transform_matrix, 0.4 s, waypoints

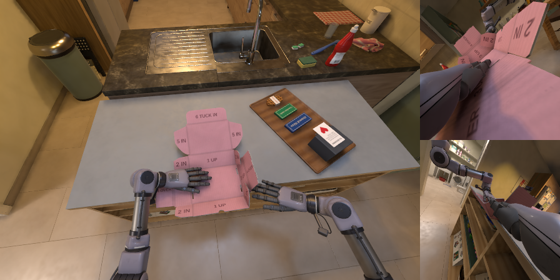R 365 -238 838, 1 45 -90, 39 82 41, 31, tips 55 104 74, 30 143 97, 5 156 98, -20 145 98, -44 123 85. L 458 92 791, 10 -35 -93, -11 93 -36, 31, tips 55 -104 75, 30 -145 95, 5 -155 100, -20 -145 97, -44 -119 89. Base. Head 0 58. Camera 230 1 1550, 53 0 -85, 0 -100 0
right matrix: -0.922 0.388 0.011 0.365 0.352 0.823 0.445 -0.238 0.163 0.414 -0.895 0.838; gripper: 0.031; thumb: 0.055 0.104 0.074; index: 0.030 0.143 0.097; middle: 0.005 0.156 0.098; ring: -0.020 0.145 0.098; little: -0.044 0.123 0.085
left matrix: -0.989 -0.108 0.098 0.458 -0.136 0.925 -0.355 0.092 -0.052 -0.364 -0.930 0.791; gripper: 0.031; thumb: 0.055 -0.104 0.075; index: 0.030 -0.145 0.095; middle: 0.005 -0.155 0.100; ring: -0.020 -0.145 0.097; little: -0.044 -0.119 0.089
base: 0.000 0.000 0.000
head: 0.000 1.013

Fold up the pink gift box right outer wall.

right matrix: -0.926 0.378 -0.005 0.322 0.338 0.834 0.436 -0.294 0.169 0.402 -0.900 0.860; gripper: 0.030; middle: 0.005 0.154 0.101; ring: -0.020 0.145 0.097; little: -0.044 0.124 0.084
left matrix: -0.992 -0.109 0.068 0.450 -0.125 0.945 -0.302 0.096 -0.032 -0.308 -0.951 0.777; gripper: 0.016; thumb: 0.056 -0.103 0.075; index: 0.030 -0.137 0.104; middle: 0.005 -0.148 0.108; ring: -0.019 -0.142 0.101; little: -0.042 -0.114 0.094
